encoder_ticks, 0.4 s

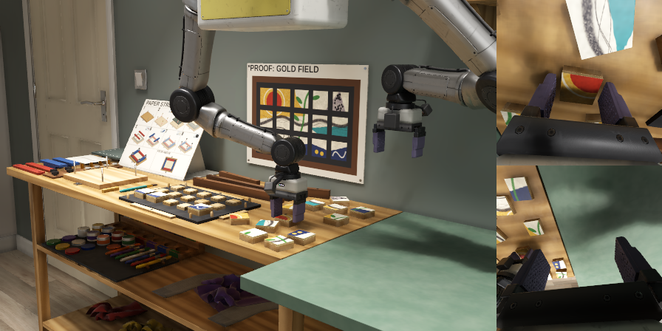R joints 22 44 -65 126 38 -93 70, 290 -171 218, 0 0 -100, 0 -100 0, 94. L joints 7 26 -79 99 12 -74 -101, 164 76 26, 0 0 -100, -4 100 0, 62. Torso joints 683. Base. Camera -960 -847 446, 71 68 -19, 69 -72 0
2297,2544,1307,3487,2476,986,2846,94,2130,2348,1144,3175,2190,1202,899,62,683,0,0,2048

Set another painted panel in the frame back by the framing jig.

2297,2544,1307,3487,2476,987,2846,94,2129,2340,1141,3147,2185,1219,898,22,683,0,0,2048
